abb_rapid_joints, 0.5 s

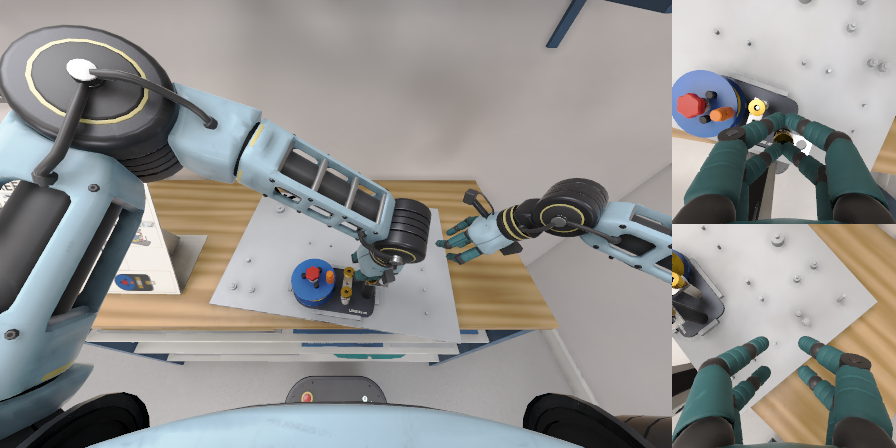R joints 90 90 -96 131 -93 59 -93, 417 -271 145, 31 30 -90, 68 -73 -1, 30, tips 19 -23 131, 19 23 131, -19 23 131, -19 -23 131. L joints 117 -6 -114 105 -84 65 26, 360 -79 133, 26 4 -96, 17 -99 1, 0, tips 18 8 130, 19 -5 131, -19 -8 129, -19 5 129. Torso joints 748. Base. Head 0 52. Camera 128 -2 582, 62 0 -78, 0 -100 0
T_ROB_R: MoveAbsJ [89.6,90.2,-96.2,130.5,-92.8,59.4,-92.8], vmax, fine, tool0;
T_ROB_R: g_MoveTo 29.7;
T_ROB_R: Set_thumb [18.7,-23.1,131.4];
T_ROB_R: Set_index [18.6,22.7,131.3];
T_ROB_R: Set_middle [-18.6,23.5,130.9];
T_ROB_R: Set_ring [-18.6,-23.1,131.0];
T_ROB_L: MoveAbsJ [117.0,-5.6,-113.6,105.0,-83.5,65.4,26.1], vmax, fine, tool0;
T_ROB_L: g_MoveTo 0.0;
T_ROB_L: Set_thumb [18.5,7.6,130.1];
T_ROB_L: Set_index [18.6,-5.5,130.6];
T_ROB_L: Set_middle [-18.6,-7.9,129.3];
T_ROB_L: Set_ring [-18.6,4.7,129.4];
Set_torso [748.2];
Set_base [0.0,0.0,0.0];
Set_head [0.1,51.5];

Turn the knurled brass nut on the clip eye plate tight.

T_ROB_R: MoveAbsJ [89.6,90.0,-96.2,130.4,-92.8,59.5,-92.7], vmax, fine, tool0;
T_ROB_R: g_MoveTo 30.3;
T_ROB_R: Set_thumb [18.7,-23.5,131.5];
T_ROB_R: Set_index [18.6,23.1,131.3];
T_ROB_R: Set_middle [-18.6,23.6,130.8];
T_ROB_R: Set_ring [-18.6,-22.9,131.1];
T_ROB_L: MoveAbsJ [110.3,6.7,-112.0,110.8,-87.3,52.6,-52.4], vmax, fine, tool0;
T_ROB_L: Set_thumb [18.5,6.1,129.6];
T_ROB_L: Set_index [18.6,-2.0,129.2];
T_ROB_L: Set_middle [-18.6,-5.4,128.8];
T_ROB_L: Set_ring [-18.6,2.3,128.7];
Set_base [-0.1,0.0,0.0];
